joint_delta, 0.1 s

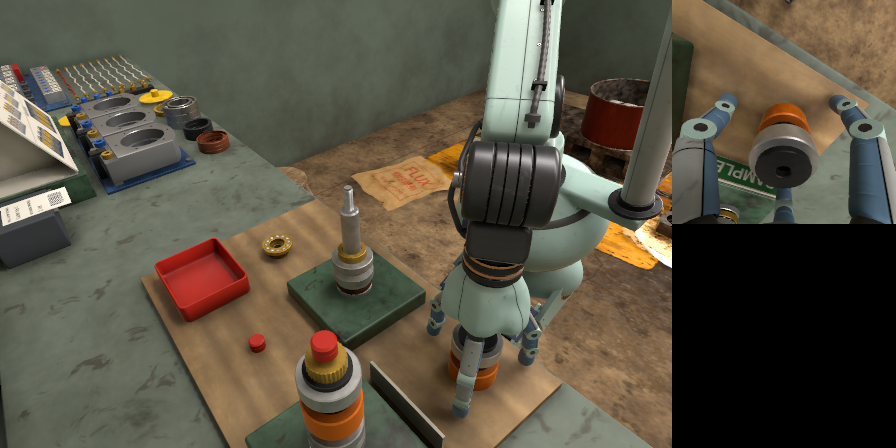R joints -33 22 91 -8 57 -52, 428 279 896, 1 0 -100, 2 100 0, 116, tips 0 -67 151, 56 33 151, -57 32 151. Torso joints 156. Base. Camera 734 474 1365, -43 -68 -60, -81 58 -7

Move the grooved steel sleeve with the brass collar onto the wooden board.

R500500500500500500526t500486496i515508496m486509496 B500500500
